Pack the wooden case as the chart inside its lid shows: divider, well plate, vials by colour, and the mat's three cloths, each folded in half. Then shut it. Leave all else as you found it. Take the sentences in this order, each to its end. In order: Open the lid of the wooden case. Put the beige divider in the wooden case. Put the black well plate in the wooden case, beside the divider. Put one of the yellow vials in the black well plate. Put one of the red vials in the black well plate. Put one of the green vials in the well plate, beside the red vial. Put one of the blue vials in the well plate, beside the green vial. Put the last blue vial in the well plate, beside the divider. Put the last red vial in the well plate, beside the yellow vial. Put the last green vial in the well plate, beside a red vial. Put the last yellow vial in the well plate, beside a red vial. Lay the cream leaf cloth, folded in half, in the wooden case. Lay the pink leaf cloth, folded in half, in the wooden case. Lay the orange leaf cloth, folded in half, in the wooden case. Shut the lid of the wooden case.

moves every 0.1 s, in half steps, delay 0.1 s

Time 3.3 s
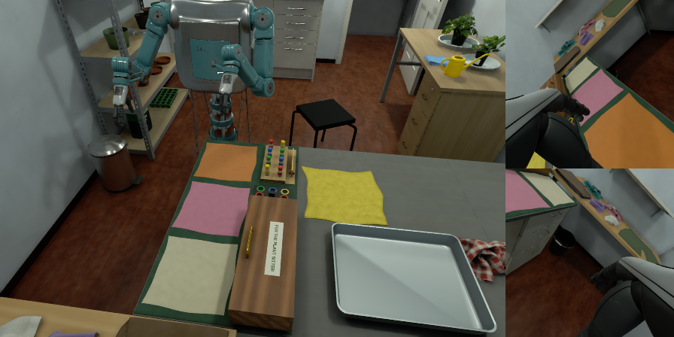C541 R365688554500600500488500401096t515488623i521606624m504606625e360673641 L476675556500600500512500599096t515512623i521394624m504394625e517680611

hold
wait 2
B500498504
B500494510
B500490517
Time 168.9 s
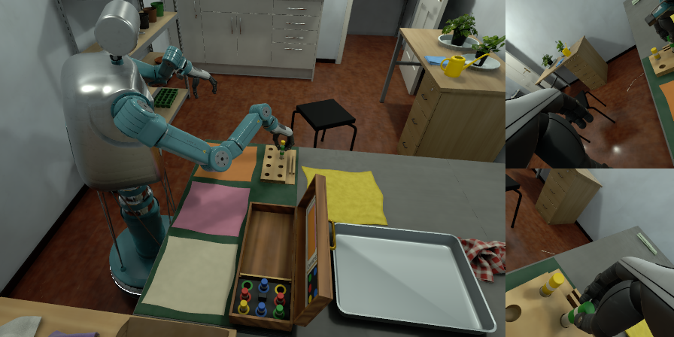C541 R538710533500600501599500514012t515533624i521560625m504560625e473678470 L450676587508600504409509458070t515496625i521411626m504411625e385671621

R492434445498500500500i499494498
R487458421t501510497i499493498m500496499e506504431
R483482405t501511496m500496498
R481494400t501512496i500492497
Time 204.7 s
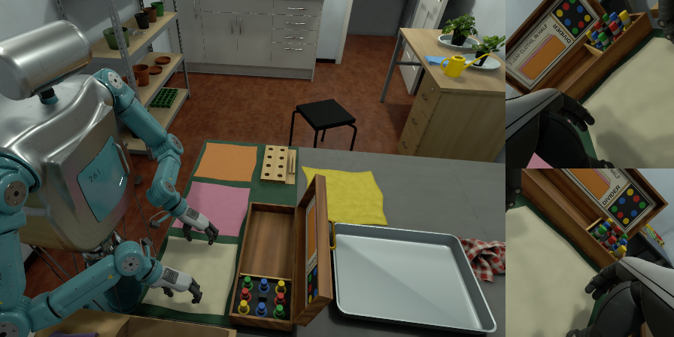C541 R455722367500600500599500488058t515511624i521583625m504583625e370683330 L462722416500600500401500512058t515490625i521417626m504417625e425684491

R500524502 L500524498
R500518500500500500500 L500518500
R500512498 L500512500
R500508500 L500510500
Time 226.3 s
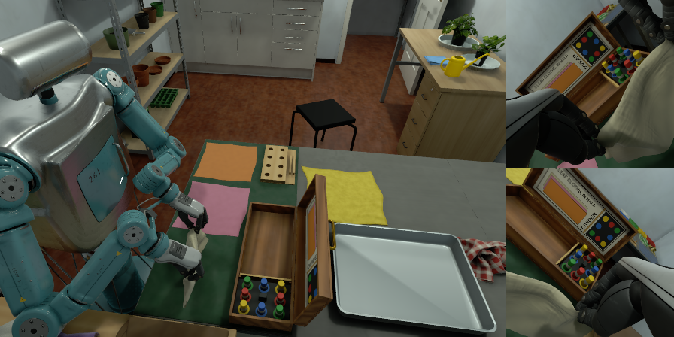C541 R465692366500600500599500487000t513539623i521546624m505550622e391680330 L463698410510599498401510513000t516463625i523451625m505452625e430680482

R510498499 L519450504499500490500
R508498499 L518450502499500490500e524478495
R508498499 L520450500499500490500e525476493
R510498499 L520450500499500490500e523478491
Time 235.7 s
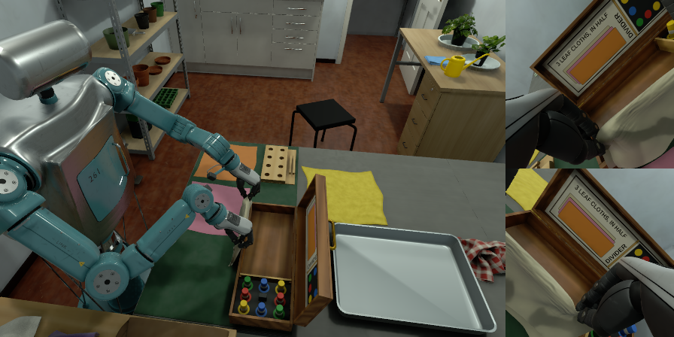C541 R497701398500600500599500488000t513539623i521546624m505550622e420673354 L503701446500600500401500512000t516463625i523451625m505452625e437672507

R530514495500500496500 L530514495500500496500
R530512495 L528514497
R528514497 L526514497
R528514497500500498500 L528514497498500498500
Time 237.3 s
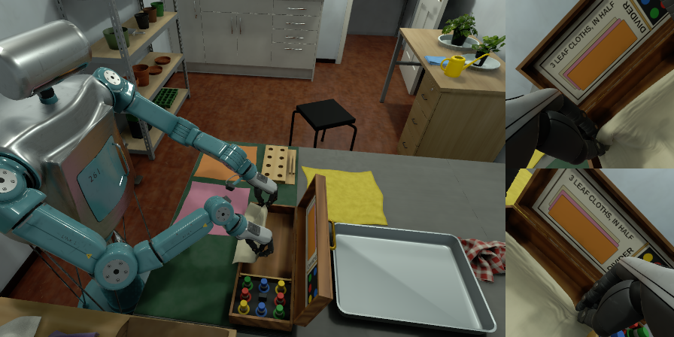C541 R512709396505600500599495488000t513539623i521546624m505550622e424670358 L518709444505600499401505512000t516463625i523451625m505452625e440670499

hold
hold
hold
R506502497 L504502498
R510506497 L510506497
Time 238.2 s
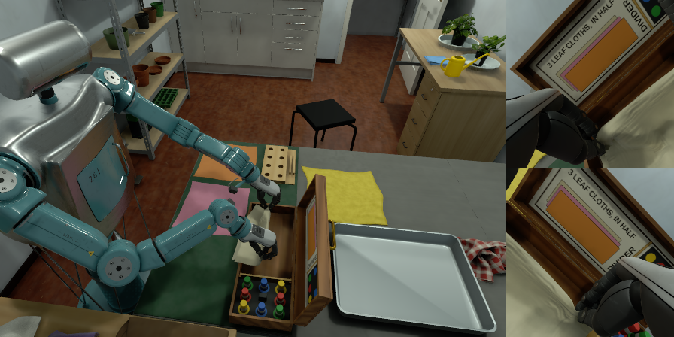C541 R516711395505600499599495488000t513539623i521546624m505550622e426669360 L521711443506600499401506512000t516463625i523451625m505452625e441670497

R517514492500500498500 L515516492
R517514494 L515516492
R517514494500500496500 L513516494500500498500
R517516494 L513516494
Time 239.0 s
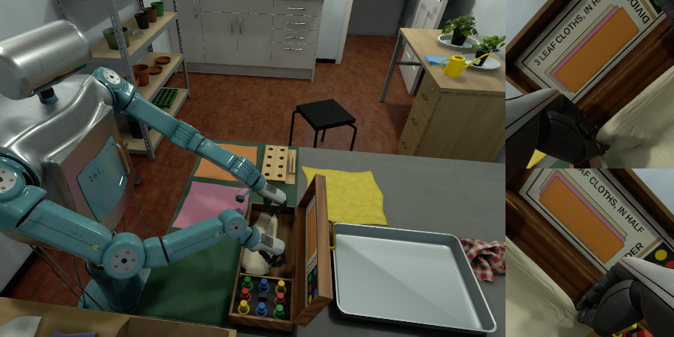C541 R523718392509600499599491488000t513539623i521546624m505550622e428667363 L527718441508600499401508512000t516463625i523451625m505452625e442668491

R514520496500500496500 L512520497
R514520496 L512520497
R514520496 L510518497
R512520497500500498500 L508518497
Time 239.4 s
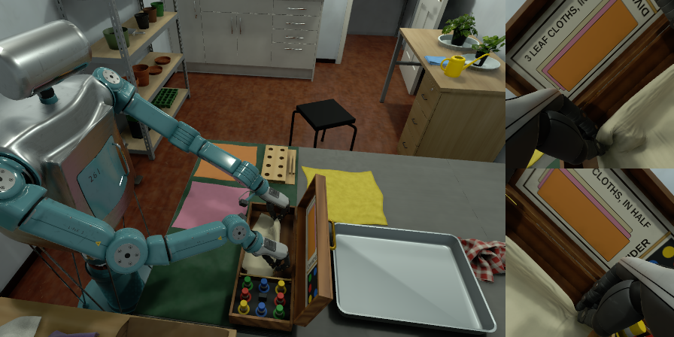C541 R526722391511599499599489488000t513539623i521546624m505550622e430665366 L530722440508600499401508512000t516463625i523451625m505452625e443667487

R508516497 L506516499
R506512499498500498500 L506512499500500498500
L504508502
R500502500500502498500
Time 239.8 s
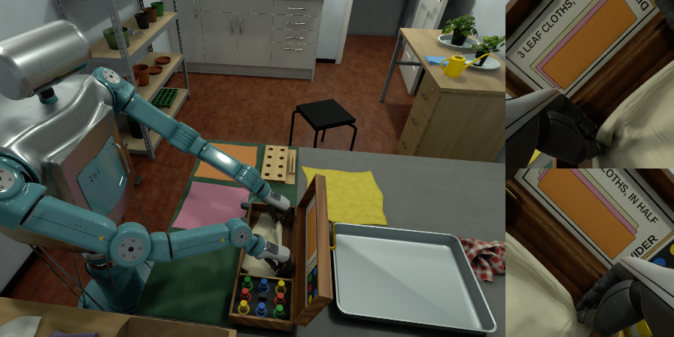C541 R528725391512599498599488488000t513539623i521546624m505550622e431663369 L531725440509600499401509512000t516463625i523451625m505452625e444667485

hold
R500502500500500500500
L500502500
hold
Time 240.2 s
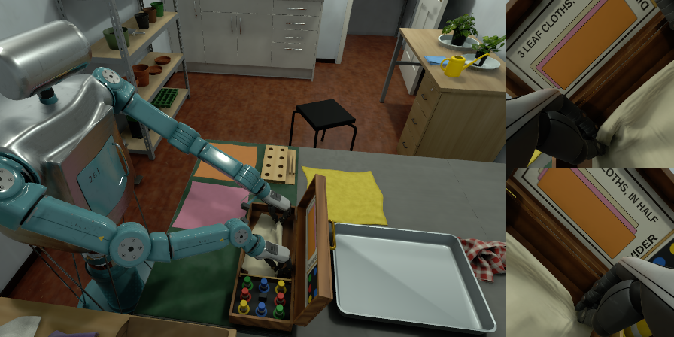C541 R528725391512599498599488488000t513539623i521546624m505550622e431664369 L531725440509600499401509512000t516463625i523451625m505452625e444667485

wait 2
Rt506531484i497480488m500494497 Lt501483494i497509496m500502498
Rt504514494i499496496m500504500 Lt500495498i498498500m499492500
Rt502494500i500515501m500515502 Lt500509499i499485501m499486500
Rt502486502i500520501m500517503 Lt500514499i500481500m499483500
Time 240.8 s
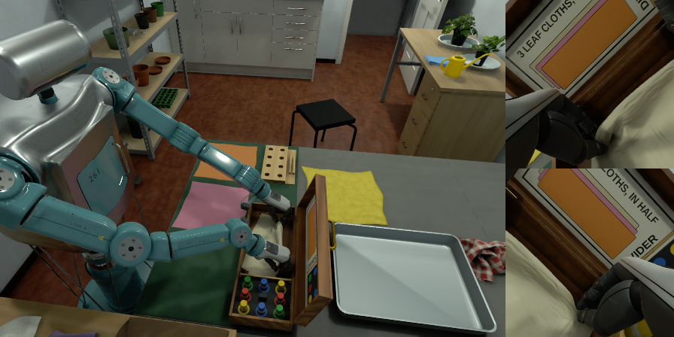C541 R528725391512599498599488488000t513540622i521549624m504553622e431664370 L531725440509600499401509512000t515462625i522448626m504448625e444667485

Rt503482503i500520501m500516503 Lt500516500i499481499m500484500
Rt501489501i500511500m500516503 Lt500509500i499490499m500490500
Rt500495500i500503500m500516503 Lt500503500i499497500
Rm500517503
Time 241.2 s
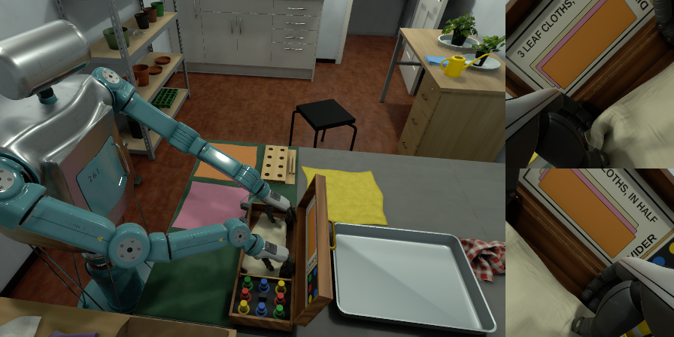C541 R527725391512599498598487487024t515526624i521569625m504561623e431664369 L531725440509600499401509512033t515477624i521429625m504430625e444667485

Rt500498501m500518503 Lt500499500
Rm500517503
Rm500516502
R506500497m500515502
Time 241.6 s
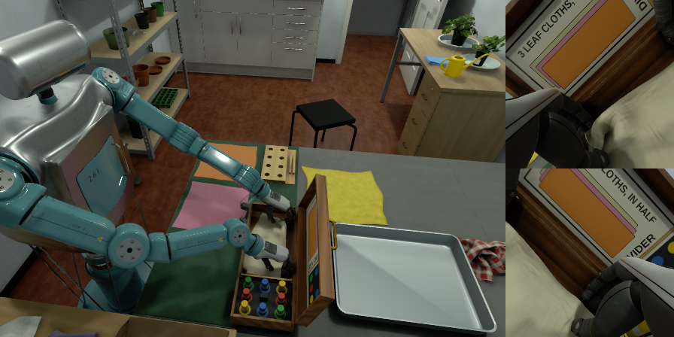C541 R527725391513599498598487487027t515526624i521569625m504567625e430665369 L531725440509600499401509512032t515477624i521429626m504429625e444667485

hold
R504500498t501497500
hold
R504500498
hold
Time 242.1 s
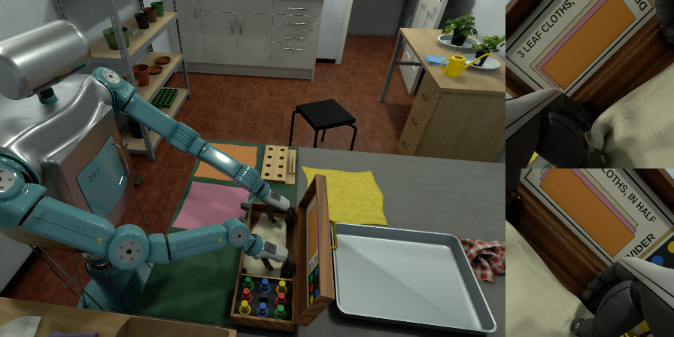C541 R526725391513599498598487487029t516525624i521569625m504570625e430665369 L531725440509600499401509512032t515477624i521429626m504429625e444667485

R504500500
Rt500498501
Rm499510501
hold
R504500498m499509501
R504500498m500508501
Rt500497500
Rm500507501
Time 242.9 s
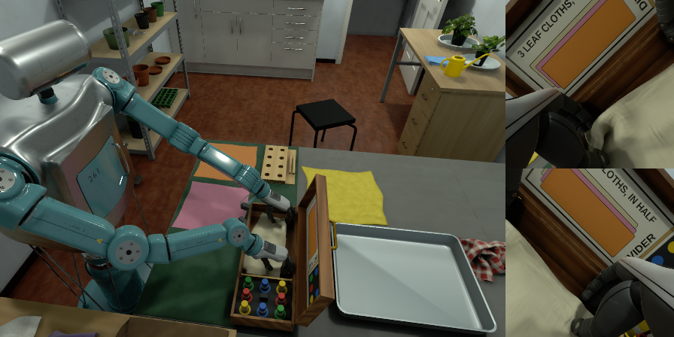C541 R526725391512599498598487488030t515525624i521569625m504571626e430665368 L531725440509600499401509512032t515477624i521429626m504429625e444667485

Rm500506501 L500500500
R500492498 L500492500
R496484498t499499501m500505501 L500482500500500502500
R490476501502498502500t500501500m500503501 L500472500
R488470501t500502500m500498500 L498466502e508492517
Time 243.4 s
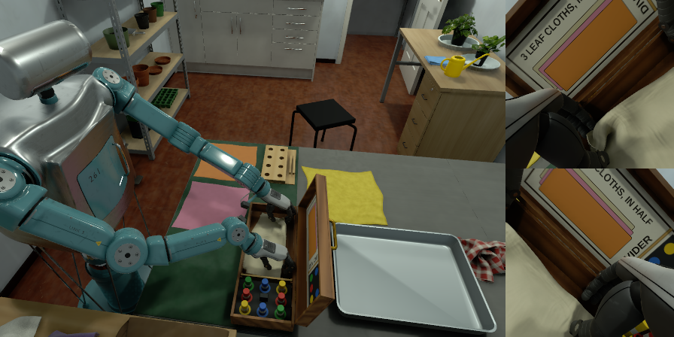C541 R526723391512599498598488488034t515523625i521569625m504576627e429666367 L531722440508600499401509512032t515477624i521429626m504429625e444667485

R490466501500500504500m500494499 L496464502500502502500
R492464501m500493499 L496464500
R494464501500500504500t500501500m500495499e504492483 L494464501500500502500
R492466501500500504500 L492464501500500502500
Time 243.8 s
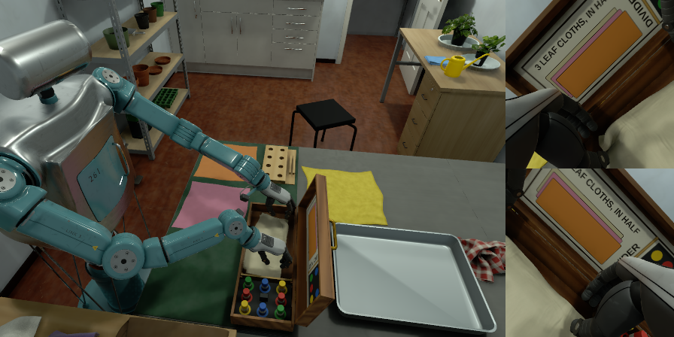C541 R523715391510599499599489488030t515525625i521569625m504570626e428667363 L530715440508600499401508513032t515477624i521429626m504429625e445665489

R490466503500500504500 L488466503500500504500
R487466506501500506500 L485468506
R485468506501500506500 L481470506500500504500
R480470504501500506500 L477474507500500504500
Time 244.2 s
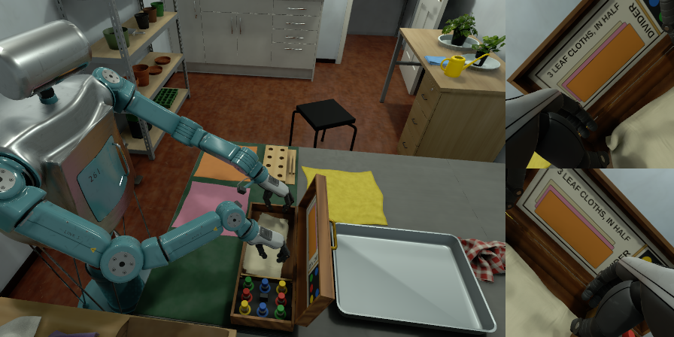C541 R521708392507600499599493488028t515525625i521569625m504568626e429666360 L527708441506600499401506513032t515477624i521429626m504429625e445665492

R476474505 L475476507500500504500
R474478505500500504500 L472476505500500504500
R475480507501500506500 L471480507500500504500
R473480507501500506500 L471482507500500504500
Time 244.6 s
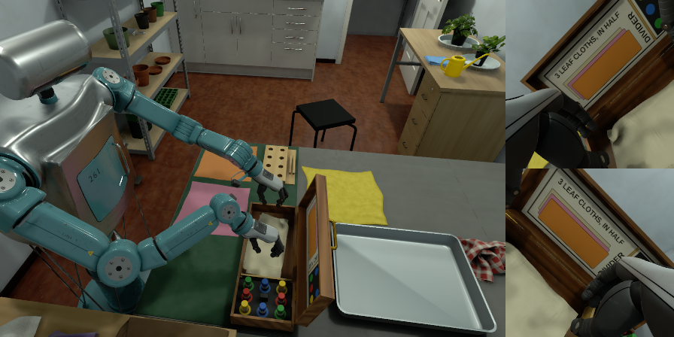C541 R516703393504600500599496488028t515525625i521569625m504568626e428666358 L522702442503600500401503513032t515477624i521429626m504429625e444666496

R471482507500500504500 L469484508500500504500
R471484507500500504500 L469486508500500504500
R477488507500500504500 L474490505500500504500
R483492506500500504500 L482494504
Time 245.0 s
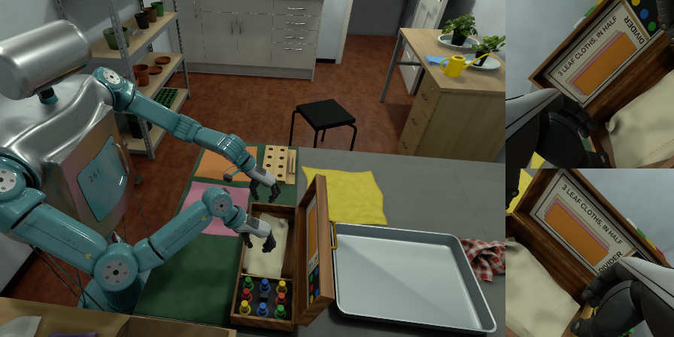C541 R510699395501600500599499488028t515525625i521569625m504568626e426668357 L515699444501600500401501513032t515477624i521429626m504429625e443667500

L492498501500500502500
L498500500
hold
R500500500
R498500500t500498500i500502500m500503500 L498500502t500503500i500497500m500497500
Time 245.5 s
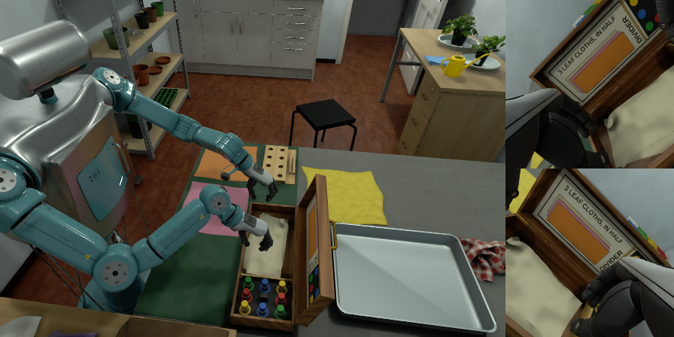C541 R508699395500600500599500488028t515525625i521569625m504568626e426668356 L513699444500600500401500512032t515477624i521429626m504429625e442668501

R487500508t500492500i500508500m500508500 L487500510t500507500i500493500m500493500
R472500517t500491500i500508500m500508500 L474500517i500494500m500494500
R457500529e486514498 L461500529
R450502534 L452502536e475510549
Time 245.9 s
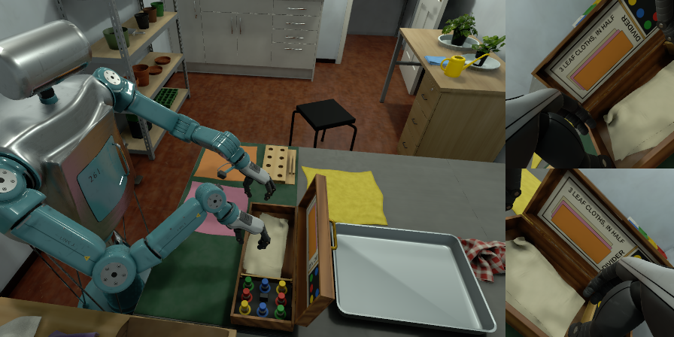C541 R504699398500600500599500488043t515518625i521576625m504576626e425670356 L510699446500600500401500513044t515482624i521423626m504423625e441669503

R448502536 L450502540
R448502540 L450502540
R448502542 L452502542
R450504542 L452504542
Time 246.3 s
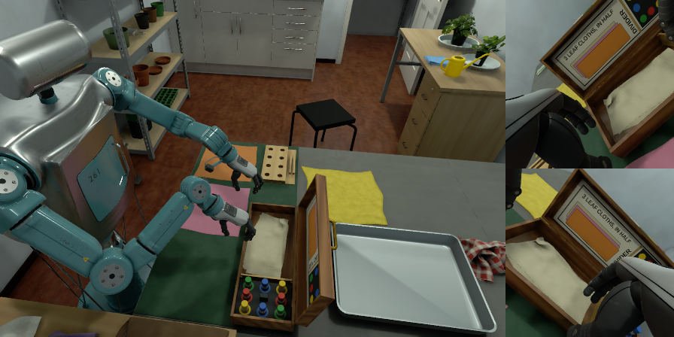C541 R493699406500600500599500488046t515516625i521577625m504577626e421673357 L499699455500600500401500513046t515483624i521423626m504423625e434671514

R453504544 L455504543
R453504544 L455506543
R453508546 L457508545
R455510547 L459510547
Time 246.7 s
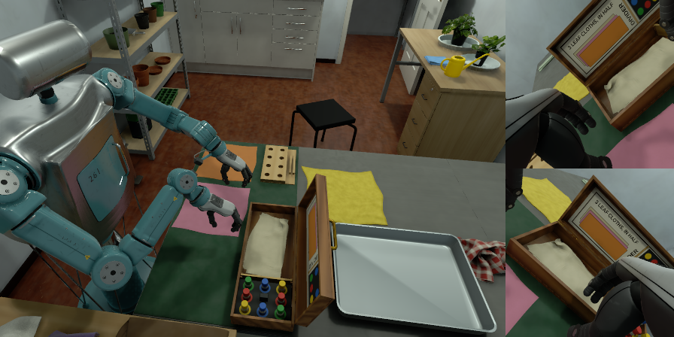C541 R482700415500600500599500488046t515516625i521577625m504577626e418677361 L489700464500600500401500513046t515483624i521423626m504423625e426672525

R459514549 L461514549
R461520547 L463520548
R461526549e487510526 L465524546
R463528548 L467528546
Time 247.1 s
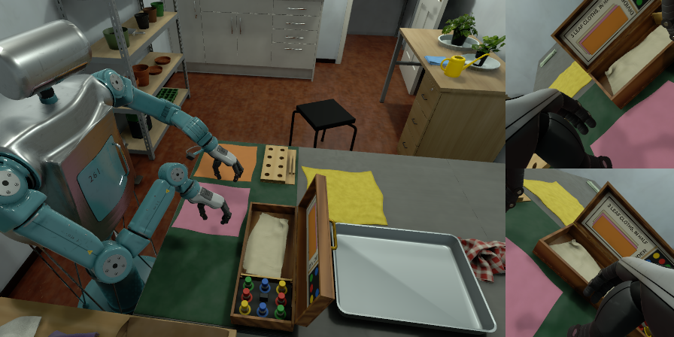C541 R473703425500600500599500488046t515516625i521577625m504577626e414680368 L481703474500600500401500513046t515483624i521423626m504423625e417670535

R467530548 L469530548
R471530546e495504523 L471530546
R476524537e509496511 L478524537
R485516526e514490502 L485516524e483480524
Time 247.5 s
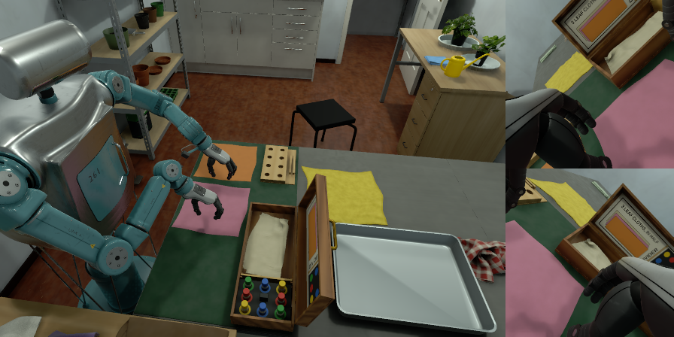C541 R466709435500600500599500488046t515516625i521577625m504577626e412682373 L474709484500600500401500513046t515483624i521423626m504423625e407666545

R493508513e510492501 L491508513e493486513
Le498494504
hold
R500500500
R500502500 L502502500
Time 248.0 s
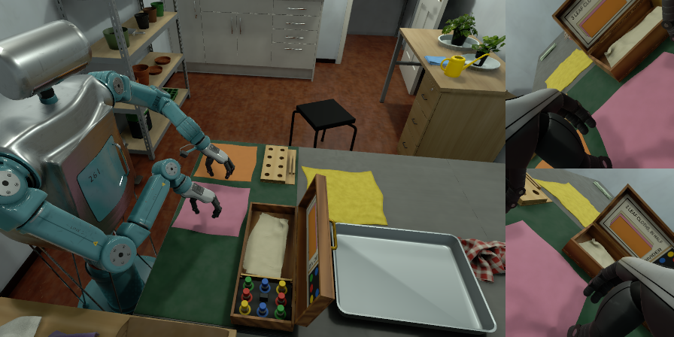C541 R465711437500600500599500488046t515516625i521577625m504577626e414681374 L473711486500600500401500513046t515483624i521423626m504423625e405663548

R500510500 L500510500
R500520498 L500520498
R498530498 L500530498
R498536498 L500536498
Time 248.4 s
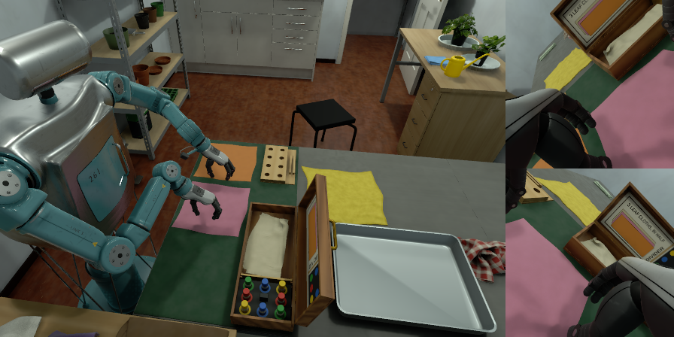C541 R465714437500600500599500488046t515516625i521577625m504577626e413681373 L473714486500600500401500513046t515483624i521423626m504423625e404663548

R500538498 L498538498
R500538498 L498540498
R498540498 L500540498
R498538498 L500538498
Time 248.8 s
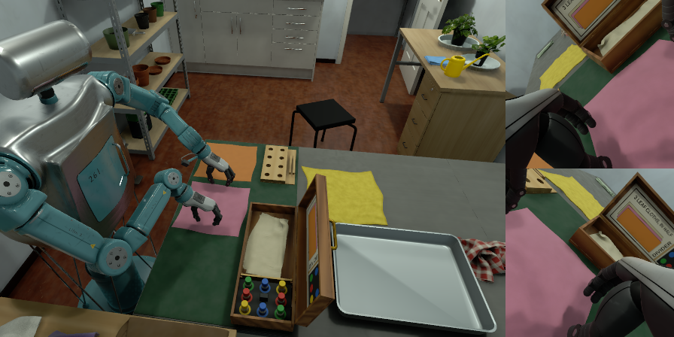C541 R465722437500600500599500488046t515516625i521577625m504577626e411683373 L473722486500600500401500512046t515483624i521423626m504423625e402667546

R500530498 L500530500
R500520498 L500520498
R500510500 L500510500
R500504500
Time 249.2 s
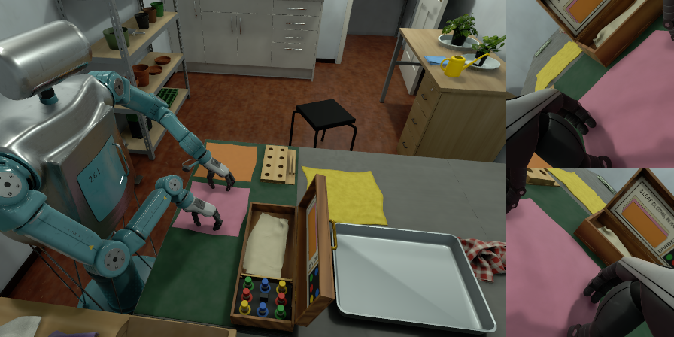C541 R465728436500600500599500488046t515516625i521577625m504577626e409684372 L473728485500600500401500513046t515483624i521423626m504423625e401669544

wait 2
R500502500 L500502500
R500504500 L500504500
R500506500 L500506500
R498506500 L500508500
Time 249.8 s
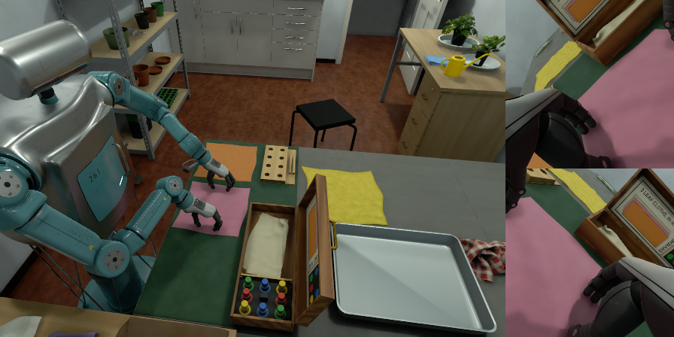C541 R465728436500600500599500488046t515516625i521577625m504577626e409684372 L473728485500600500401500513046t515483624i521423626m504423625e401670544

R498508500m500501500 L500508500
L498510500
hold
R500508500 L498508500i500499500
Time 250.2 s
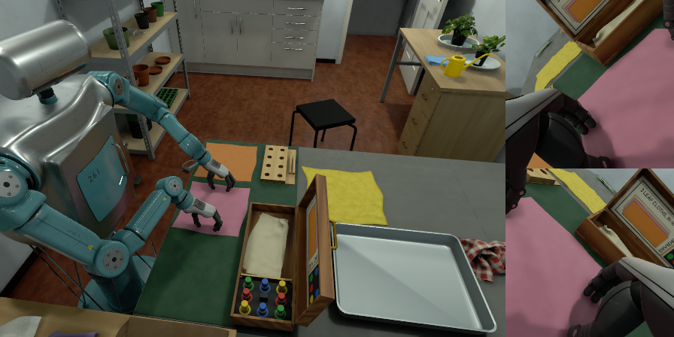C541 R465729436500600500599500488046t515516625i521577625m504577625e409684373 L473729485501600500401501513045t515484624i521423625m504423625e401670544

Lm500499501
L500506500
Lt500500501
Lm501499501
Rt501501499
Ri500501500
hold
Rt500505500i500495500m500496500 Lt500495500i500505500m500505500
Lt500494500
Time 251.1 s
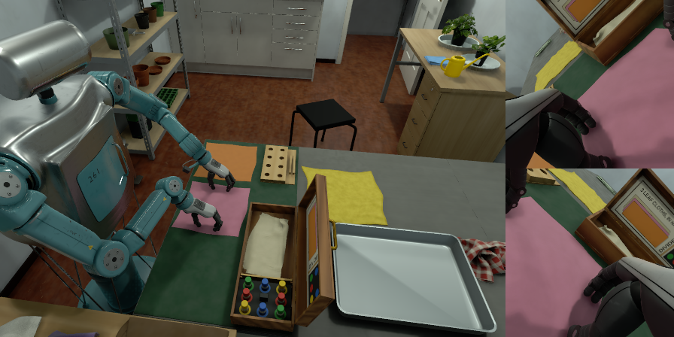C541 R465729436500600500599500488045t515517624i521577625m504577625e409684373 L473728485500600500401500512045t515483625i521423625m504423625e401670544

R498506500 Li500505500m500505500
Ri500495500m500495500 Lt500498499i500505500m500501500
Rt500504500i500495500 Li500505500
Rt500504500i500495500m500495500 L498506500i500505500
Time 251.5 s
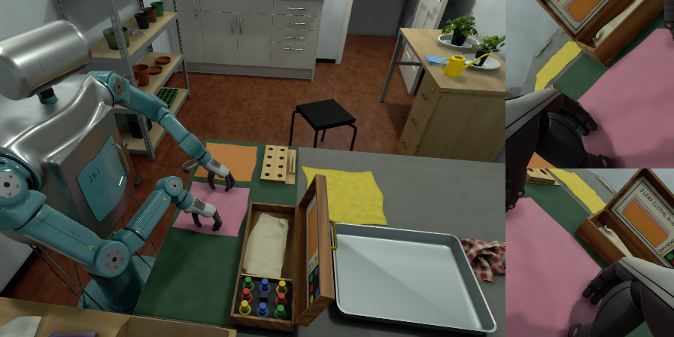C541 R465729436500600500599500488040t515519624i521574626m504574625e409684373 L473728485500600500401500513040t515483625i521430625m504425625e401670544

Rt500504500i500494500m500495500 Lt500499500i500505500m500499500
Rt500504500i500493499m500495500 L498508500i500506500
Rt500504500i500498499m500495500 Li500502499m500501500
Rt500504500m500495500 Lt500493499i500506498m500503499
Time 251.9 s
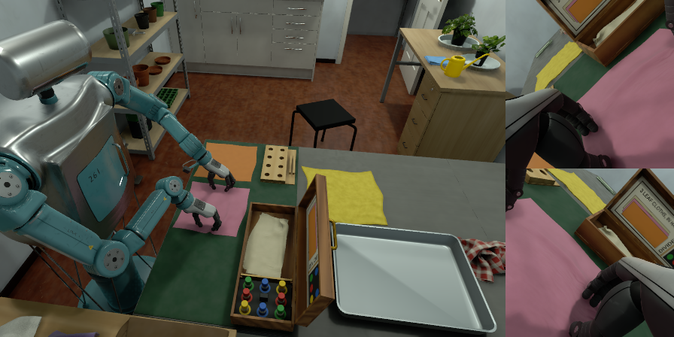C541 R465728437501600500599500488034t515521624i521570626m504570625e409684373 L473728485501600500401501512039t515482624i521432626m504425625e401670544

Rt500505500m500499500 Lt501487498i500509497m500505499
Rt500505500 Lt501483497i500511498m500506499
Rt500505500i500501501 Li500507498
Rt500506500 Lt501490498i500505499m500506499
